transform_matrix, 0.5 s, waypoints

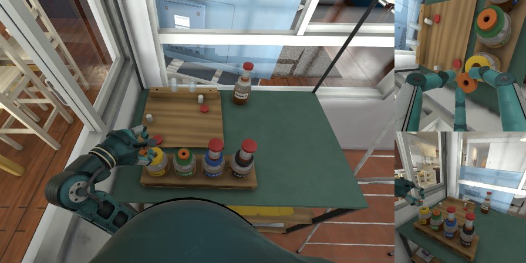R 418 108 217, 52 -32 -79, -67 42 -62, 29, tips 0 -18 149, 22 13 152, -23 13 152. Base. Head -8 55. Camera 101 -10 714, 57 -8 -82, -14 -99 0
matrix: -0.530 -0.666 0.524 0.418 -0.848 0.420 -0.324 0.108 -0.004 -0.616 -0.788 0.217; gripper: 0.029; thumb: 0.000 -0.018 0.149; index: 0.022 0.013 0.152; middle: -0.023 0.013 0.152
base: 0.000 0.000 0.000
head: -0.140 0.961

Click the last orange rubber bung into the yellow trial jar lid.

matrix: -0.548 -0.661 0.513 0.400 -0.836 0.429 -0.341 0.106 0.005 -0.616 -0.788 0.214; gripper: 0.014; index: 0.014 0.008 0.149; middle: -0.015 0.009 0.149
head: -0.137 0.961
